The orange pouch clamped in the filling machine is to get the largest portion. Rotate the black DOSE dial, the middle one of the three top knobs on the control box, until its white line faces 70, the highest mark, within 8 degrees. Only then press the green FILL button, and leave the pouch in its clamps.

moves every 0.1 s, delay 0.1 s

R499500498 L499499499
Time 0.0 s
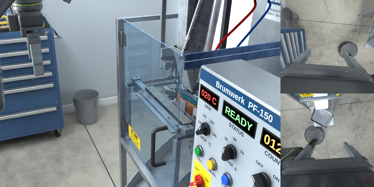C526 R438568427500600500539500408110e418545364 L395568680500600500539500408110e362528616

R499498498e500498500 L499497498
R499491498e501491500 L499491498e501492500
R498483499e499482500 L498483499e502484500
R498477499e489469501 L498476499e503481501
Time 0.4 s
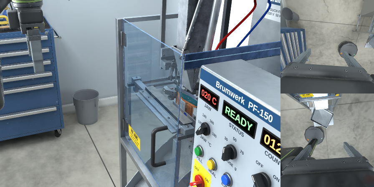C526 R439565426500600500539500408110e417543364 L395565680500600500539500408110e363527616

R498474499e478460502 L498473498e505482501
R498475499e483464503 L498474499e505483501
R499478499e496475501 L498478499e503482501
R500480499e501480500 L500480498e502480500
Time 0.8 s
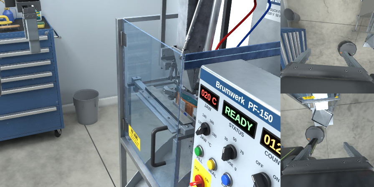C526 R438553426500600500539500408110e411528365 L394554680500600500539500408110e363518616

R500484498e512489498 L500483498e500479500
R499490498e527505498 L499489498e498482500
Re519508499 Le499492500
hold
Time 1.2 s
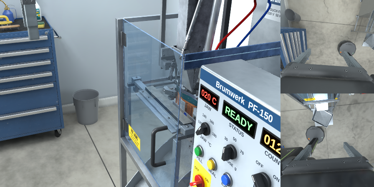C526 R439547427500600500539500408110e417524364 L395548680500600500539500408110e363508616

hold
hold
L498499499
R503504497499500500460
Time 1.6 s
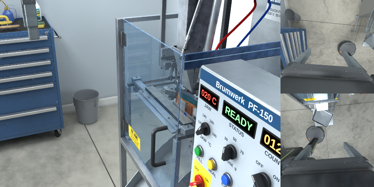C526 R438548427500600500539500408110e418525364 L395548680500600500539500408110e362508616

R511511496497501500460e501500501
R522520494495501499460e501496502
R532528491493502498500e497489505
R537532489493502497500e497485507
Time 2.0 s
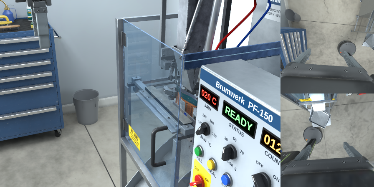C526 R446554425500600494537495407107e418524365 L395548680500600500539500408110e362508616

R537532487493501496460e499483509
R537532486494500496460
R538533485495500495469
R538533485497500494500
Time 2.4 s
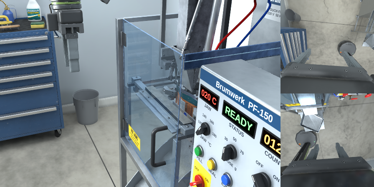C526 R463569420504599484535484408050e418517368 L395548680500600500539500408110e362508616

R538533485498499493500
R537533484499499493500
R536533484500498493500
R536533484502498491500
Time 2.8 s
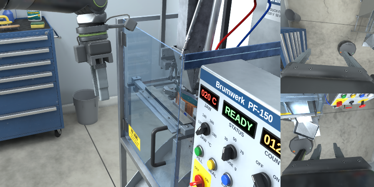C526 R480584414512597481535478409040e422515372 L395548680500600500539500408110e362508616

R535534484503498490500
R534535483504497490500
R534534482505497489500
R533533482507497487500
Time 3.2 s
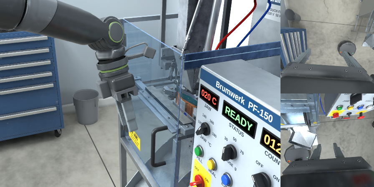C526 R496600407526596486535478409040e427518373 L395548680500600500539500408110e362508616

R533532480508496486500
R531529479509496485500
R528524479509496484500
R523518480510496483500
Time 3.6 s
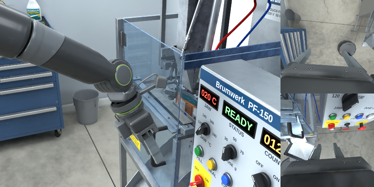C526 R510614398545589500536481409040e430525370 L395548679500600500539500408110e362508616

R519511481510496483500
R514505483509497486500
R508500487506498489500e500503499
R505497491504499491500e499503498
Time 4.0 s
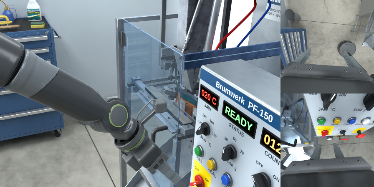C526 R519620391563576514537486408040e428533366 L395548679500600500539500408110e362508616

R505496492504499492500e499503498
R504495491505499492500e497506497
R505493488507498489500e488518488
R505490486509497486500
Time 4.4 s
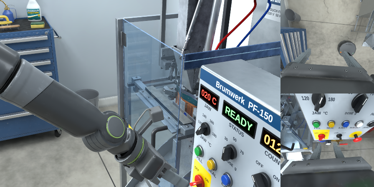C526 R522618387572566520538487408040e427535365 L395548680500600500539500408110e362508616

R506486484509498484500
R505481484509499484500
R503478485509499484500
R503477486509499484500
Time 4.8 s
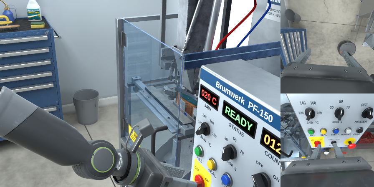C526 R525612380584544531538492408040e421543360 L395548679500600500539500408110e362508616

R502475487510499484500
R502474488510499484500
R501476489509499486500
R500478491508499488500
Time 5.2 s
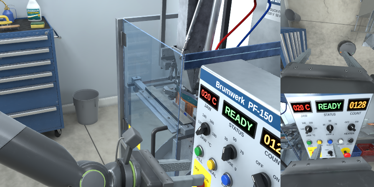C526 R527602374591518537538496408040e417551357 L395548679500600500539500408110e362508616

R500482493507500490500
R500486496505500492500
R499490498503500495500
R499494499502500498500
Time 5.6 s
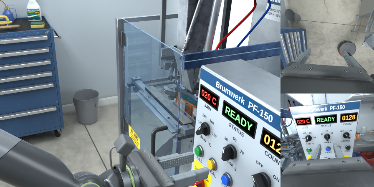C526 R528596372592502538538499408040e414557356 L395548679500600500539500408110e362508616

R499497499501500499500
hold
R498498500
hold
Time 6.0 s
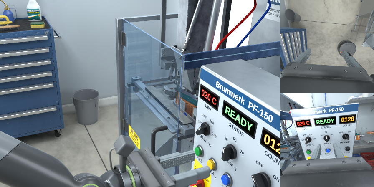C526 R528595371592500538538500408040e414558356 L395548679500600500539500408110e362508616

hold
hold
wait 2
R496498501
hold
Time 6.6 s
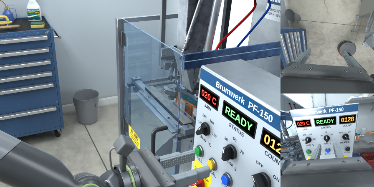C526 R528595371592500538538500408040e414558356 L395548679500600500539500408110e362508616

hold
hold
R502497502500500499484
R508496505
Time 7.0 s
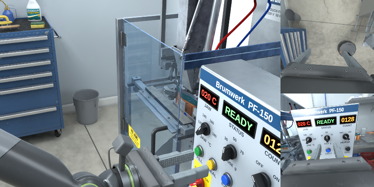C526 R528594371592500538538500408040e414557356 L395548679500600500539500408110e362508616

R513497507
R516497508
R516497508
R515498508
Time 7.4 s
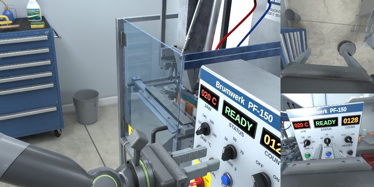C526 R535593374592499538538500408025e415565356 L395548679500600500539500408110e362508616

R512498507
R509498505
R506499503
R503499503
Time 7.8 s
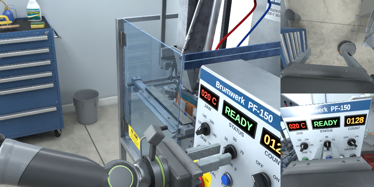C526 R541593377592499538538500408024e419574359 L395548679500600500539500408110e362508616

R501498502
hold
hold
R497499500500500500476
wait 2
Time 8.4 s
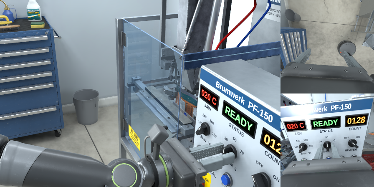C526 R542593377592500538538500408024e420576359 L395548679500600500539500408110e362508616

hold
hold
hold
hold
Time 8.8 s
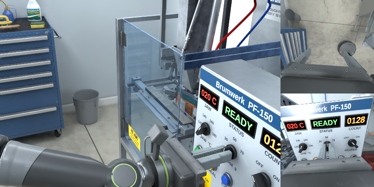C526 R542593377592500538538500408008e420576359 L395548679500600500539500408110e362508616

hold
R497498501502500501500
R497498501509500504500
R497498501519500508500
R497498501531500513500
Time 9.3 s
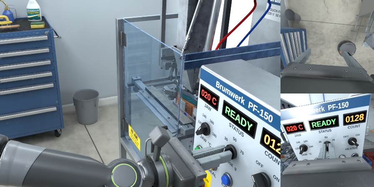C526 R542593377592500538538511408008e420575359 L395548679500600500539500408110e362508616

R497498501539500516500
R497498501539500516500
R497498501535500514500
R497498502528500511500
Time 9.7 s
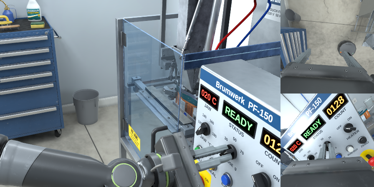C526 R542593377592500538529565430008e420575359 L395548679500600500539500408110e362508616

R497498502521500508500
R497498502514500505500
R497498502508500503500
R497498502504499501500
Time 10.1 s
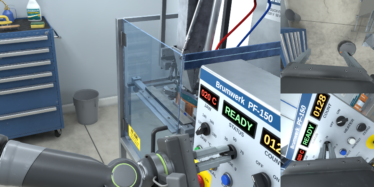C526 R542593377593500538520585452008e420575359 L395548679500600500539500408110e362508616

hold
R497498502
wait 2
R497498502500500500516
hold
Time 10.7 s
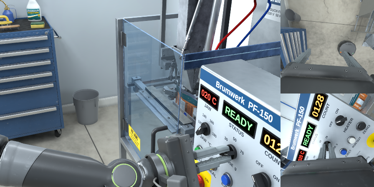C526 R542593377592500538519586453008e420576359 L395548679500600500539500408110e362508616

hold
hold
hold
hold
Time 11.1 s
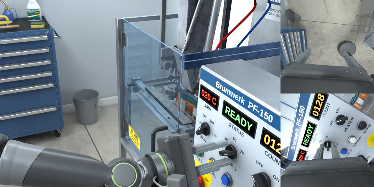C526 R542593378592500538519586454024e420575359 L395548679500600500539500408110e362508616

R496499499
R492499497
R487499496
R484500496
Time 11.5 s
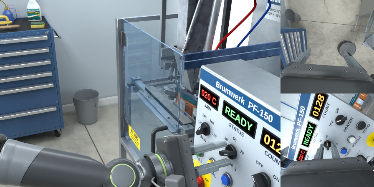C526 R541593377592500538519586454024e419574359 L395548679500600500539500408110e362508616

R482503501
R480507508
R480513516500500500476
R480518524
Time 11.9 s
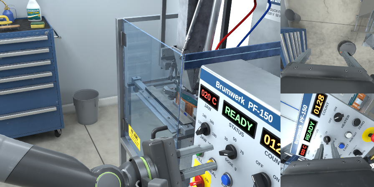C526 R534595378592500538519586454024e415567356 L395548679500600500539500408110e362508616

R482521530
R486522533
R491519531
R497515527
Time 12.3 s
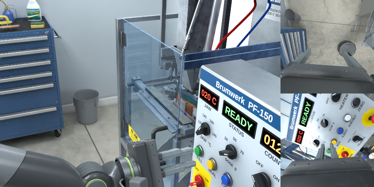C526 R527605390593500538519586454010e411574356 L395548679500600500539500408110e362508616

R502511521
R506507516
R509502511
R509500507
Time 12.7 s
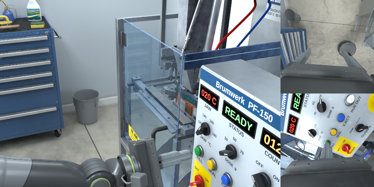C526 R528611400592500538519586454000e411588359 L395548679500600500539500408110e363508616

R507499504
R506499502
R504499502
R503499502
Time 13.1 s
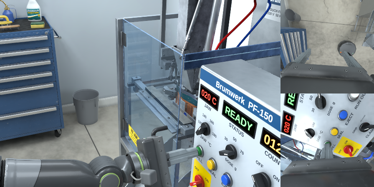C526 R533611402592500538519586453000e413592362 L395548679500600500539500408110e362508616

R503499502
hold
hold
R495499499
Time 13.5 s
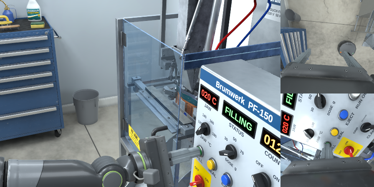C526 R534611402592500538519586454000e414594363 L395548679500600500539500408110e363508616

R488499496500500499540
R480499492500500500540
R473498489500500500540
R468498488500500500540
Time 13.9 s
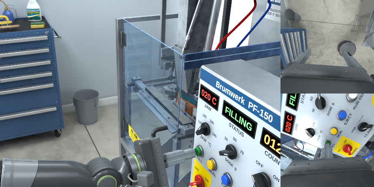C526 R530611401592500538519586454000e411589360 L395548680500600500539500408110e362508616

R467498487500500500540
R470499488500500499540
R475499491500500499540
R482499493500500500540
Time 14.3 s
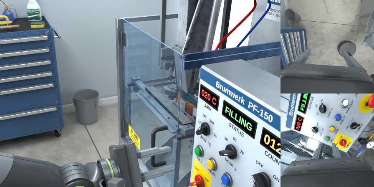C526 R516611395592500538519586453039e405574355 L395548679500600500539500408110e362508616

R488499495500500500540
R493499498501500500540
R497499499501500500528
hold
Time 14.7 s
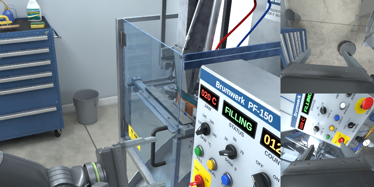C526 R510611393592500538519587454097e404567353 L395548679500600500539500408110e363508616

hold
hold
hold
hold
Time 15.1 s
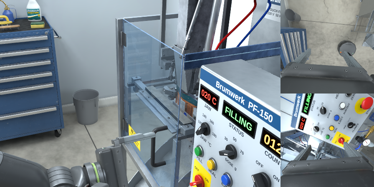C526 R510611393592500538519587454110e404567353 L395548679500600500539500408110e363508616

R499499499
hold
hold
hold
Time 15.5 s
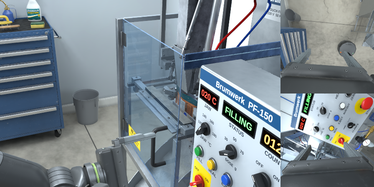C526 R511611393592500538519587454110e404567353 L395548679500600500539500408110e363508616

hold
hold
hold
hold
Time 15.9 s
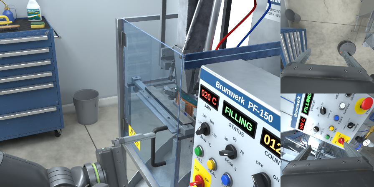C526 R511611393592500538519587454110e404567353 L395548679500600500539500408110e363508616

hold
hold
hold
hold
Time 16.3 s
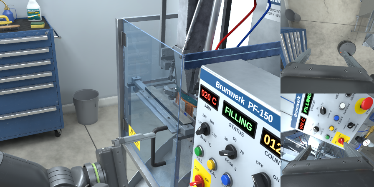C526 R511611393592500538519587454110e404567353 L395548679500600500539500408110e363508616

hold
hold
hold
hold
